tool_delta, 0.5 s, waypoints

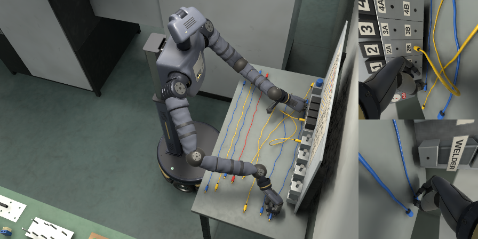R 268 1676 567, -26 71 -65, 93 -1 -38, 0, tips 15 36 124, 16 59 125, 6 44 69, -10 40 60, -21 40 55. L 519 1643 1170, 52 70 48, -68 0 74, 11, tips 15 -29 124, 15 -66 126, 6 -43 74, -10 -40 66, -21 -39 60. Base. Camera 1689, -9 82 56, 99 11 0

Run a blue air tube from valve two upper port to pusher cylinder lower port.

R499500500500500500499t501507498i501493498m500500496r499501496l500501497 L500499500500500500501t500500500i500500499m500500500r500500500l500500500 B500500500
